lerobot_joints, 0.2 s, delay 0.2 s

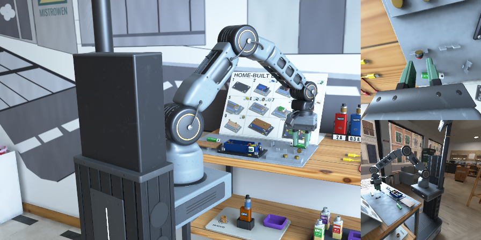R joints 21 37 92 0 52 -31, 529 -176 895, -1 0 -100, -18 98 0, 27. Torso joints 468. Base. Camera -756 -711 1281, 74 64 -21, 65 -76 -3
{"j1.pos": 20.6, "j2.pos": 36.5, "j3.pos": 91.7, "j4.pos": -0.1, "j5.pos": 52.1, "j6.pos": -30.6, "grip.pos": 29, "t1.pos": 468.4, "forward.pos": 0.0, "left.pos": 0.0, "turn_left.pos": 0.0}

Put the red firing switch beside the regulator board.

{"j1.pos": 20.7, "j2.pos": 38.1, "j3.pos": 92.6, "j4.pos": 0.1, "j5.pos": 49.2, "j6.pos": -30.9, "grip.pos": 29, "t1.pos": 468.5, "forward.pos": 0.0, "left.pos": 0.0, "turn_left.pos": 0.0}
